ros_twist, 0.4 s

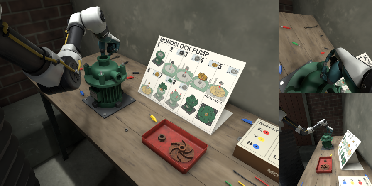R 568 -392 191, -10 1 -100, 88 -47 -9, 7, tips 19 31 106, 19 63 107, 7 43 64, -9 41 58, -21 41 52. Base. Camera -315 -439 592, 82 -9 -57, -12 -99 -1

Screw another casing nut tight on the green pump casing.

twist: {linear: {x: 0.004, y: 0.004, z: -0.001}, angular: {x: 0.16, y: -0.03, z: 1.92}}
gripper: {position: 0.001}
thumb: {thumb_x: -0.003, thumb_y: 0.013, thumb_z: 0.001}
index: {index_x: -0.001, index_y: -0.009, index_z: 0.002}
middle: {middle_x: -0.002, middle_y: 0.000, middle_z: 0.024}
ring: {ring_x: -0.002, ring_y: -0.003, ring_z: 0.018}
little: {little_x: -0.001, little_y: -0.005, little_z: 0.020}
cmd_vel: {linear: {x: 0.000, y: 0.000}, angular: {z: 0.000}}
